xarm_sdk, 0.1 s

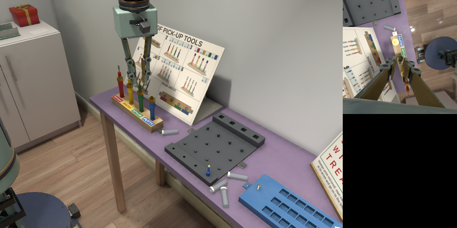R 559 -263 167, 0 0 -100, -92 38 0, 23. Camera 74 -961 637, 54 59 -59, 74 -67 1
arm.set_servo_cartesian([558.5, -262.9, 166.5, -179.9, 0.0, -112.3])
arm.set_gripper_position(111)

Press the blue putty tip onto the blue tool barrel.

arm.set_servo_cartesian([557.1, -265.5, 197.0, -180.0, 0.0, -112.3])
arm.set_gripper_position(125)
